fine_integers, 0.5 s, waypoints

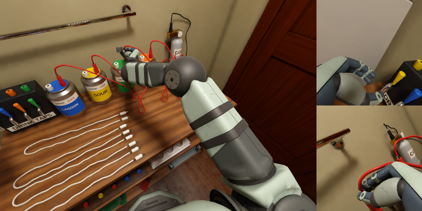R 771 -36 260, 86 50 -10, 50 -86 0, 0, tips 12 30 105, 20 41 105, 5 44 105, -8 34 54. L 504 503 175, 91 7 -41, 15 -97 18, 27, tips 13 -20 104, 20 -59 105, 5 -59 106, -8 -34 55. Base. Head -16 50. Camera 128 -20 583, 62 -18 -77, -28 -96 0
77120,-3639,25981,-20275,-5440,-18359,0,1196,3006,10493,2049,4125,10528,546,4406,10529,-830,3369,5367,50354,50302,17500,25518,3553,16726,2681,1278,-1970,10392,1981,-5901,10514,509,-5919,10566,-811,-3383,5535,0,0,0,-2819,8724

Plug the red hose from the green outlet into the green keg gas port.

77084,-3063,24753,-20274,-5443,-18363,0,1609,5700,9308,1531,2809,9922,420,3083,9828,-829,3371,4995,50319,50317,17507,25522,3551,16723,2704,1217,-1870,10371,1983,-5895,10516,556,-5994,10500,-814,-3382,5546,1,2,0,-2816,8724
